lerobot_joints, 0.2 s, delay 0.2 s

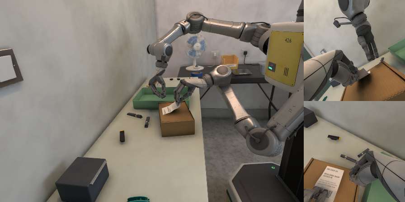R joints 101 46 -108 78 -68 51 -121, 664 -69 913, -39 30 -87, 89 -12 -43, 0, tips 18 44 134, 25 55 135, 6 53 135, -12 55 132. L joints 32 9 -54 118 -35 -95 59, 591 4 915, 57 4 -82, -81 -7 -58, 0, tips 17 -42 134, 25 -54 136, 7 -56 135, -11 -52 131. Torso joints 643. Base. Camera 678 844 1257, 5 -93 -38, -100 -2 -9
{"right_j1.pos": 100.8, "right_j2.pos": 46.2, "right_j3.pos": -108.2, "right_j4.pos": 78.1, "right_j5.pos": -68.0, "right_j6.pos": 51.0, "right_j7.pos": -120.9, "right_grip.pos": 0, "right_thumb_x.pos": 17.6, "right_thumb_y.pos": 44.5, "right_thumb_z.pos": 133.6, "right_index_x.pos": 24.9, "right_index_y.pos": 55.3, "right_index_z.pos": 135.5, "right_middle_x.pos": 6.1, "right_middle_y.pos": 53.4, "right_middle_z.pos": 135.0, "right_ring_x.pos": -11.6, "right_ring_y.pos": 55.2, "right_ring_z.pos": 131.6, "left_j1.pos": 31.8, "left_j2.pos": 9.1, "left_j3.pos": -53.7, "left_j4.pos": 117.6, "left_j5.pos": -35.1, "left_j6.pos": -94.7, "left_j7.pos": 58.5, "left_grip.pos": 0, "left_thumb_x.pos": 17.2, "left_thumb_y.pos": -42.3, "left_thumb_z.pos": 133.8, "left_index_x.pos": 24.9, "left_index_y.pos": -54.4, "left_index_z.pos": 135.8, "left_middle_x.pos": 6.6, "left_middle_y.pos": -55.8, "left_middle_z.pos": 135.5, "left_ring_x.pos": -10.9, "left_ring_y.pos": -51.9, "left_ring_z.pos": 130.9, "t1.pos": 642.6, "forward.pos": 0.0, "left.pos": 0.0, "turn_left.pos": 0.0}

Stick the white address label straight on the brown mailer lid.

{"right_j1.pos": 101.9, "right_j2.pos": 37.1, "right_j3.pos": -109.4, "right_j4.pos": 75.4, "right_j5.pos": -68.3, "right_j6.pos": 49.0, "right_j7.pos": -114.3, "right_grip.pos": 0, "right_thumb_x.pos": 17.5, "right_thumb_y.pos": 46.6, "right_thumb_z.pos": 132.8, "right_index_x.pos": 24.2, "right_index_y.pos": 52.7, "right_index_z.pos": 134.7, "right_middle_x.pos": 6.8, "right_middle_y.pos": 53.8, "right_middle_z.pos": 134.8, "right_ring_x.pos": -11.6, "right_ring_y.pos": 55.1, "right_ring_z.pos": 131.6, "left_j1.pos": 28.7, "left_j2.pos": 9.8, "left_j3.pos": -55.8, "left_j4.pos": 116.8, "left_j5.pos": -37.5, "left_j6.pos": -92.6, "left_j7.pos": 60.7, "left_grip.pos": 0, "left_thumb_x.pos": 13.3, "left_thumb_y.pos": -51.7, "left_thumb_z.pos": 130.6, "left_index_x.pos": 23.6, "left_index_y.pos": -48.3, "left_index_z.pos": 133.4, "left_middle_x.pos": 5.8, "left_middle_y.pos": -51.9, "left_middle_z.pos": 133.8, "left_ring_x.pos": -10.9, "left_ring_y.pos": -51.6, "left_ring_z.pos": 130.9, "t1.pos": 642.5, "forward.pos": 0.0, "left.pos": 0.0, "turn_left.pos": 0.0}
